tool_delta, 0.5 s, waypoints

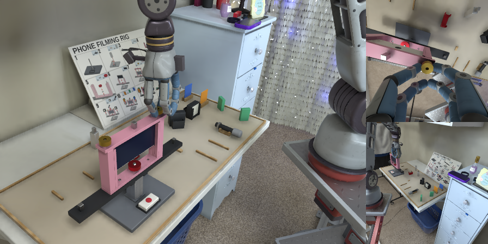R -18 358 635, 10 99 -3, 31 -1 95, 19, tips 19 -17 147, 18 18 146, -18 8 143, -18 -6 143. Base. Camera 1429, 4 52 85, 100 -7 0

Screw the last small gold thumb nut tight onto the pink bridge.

R508486499513500616485t500511496i500487495m500496498r500503499 B500500500
